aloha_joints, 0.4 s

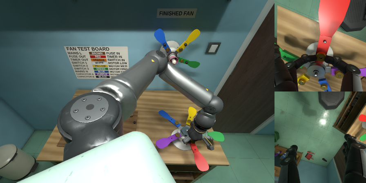R joints -38 143 48 102 -76 37 55, 522 -270 453, 0 0 -100, 0 100 0, 126, tips 0 -75 145, 23 74 147, 0 74 147, -23 74 147. L joints 86 41 -112 102 -64 -11 138, 510 220 115, 8 -1 -100, -98 19 -8, 17, tips 0 19 128, 23 -103 128, 0 -16 130, -23 -104 128. Torso joints 874. Base. Head 64 42. Camera 93 76 787, 32 66 -67, 90 -44 0
[1.509, 0.723, -1.954, 1.777, -1.110, -0.195, 2.410, 0.14, 0.000, 0.019, 0.128, 0.023, -0.103, 0.128, 0.000, -0.016, 0.130, -0.023, -0.104, 0.128, -0.662, 2.497, 0.830, 1.783, -1.321, 0.645, 0.953, 1.00, 0.000, -0.075, 0.145, 0.023, 0.074, 0.147, 0.000, 0.074, 0.147, -0.023, 0.074, 0.147, 0.874, 0.000, 0.000, 0.000, 1.114, 0.739]

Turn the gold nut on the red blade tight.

[1.580, 0.709, -2.058, 1.764, -1.021, -0.088, 1.490, 0.02, 0.000, 0.006, 0.120, 0.023, -0.103, 0.129, 0.000, 0.005, 0.117, -0.023, -0.104, 0.128, -0.661, 2.495, 0.830, 1.785, -1.321, 0.644, 0.953, 1.00, 0.000, -0.075, 0.145, 0.023, 0.074, 0.147, 0.000, 0.074, 0.147, -0.023, 0.074, 0.147, 0.874, 0.000, 0.000, 0.000, 1.113, 0.739]
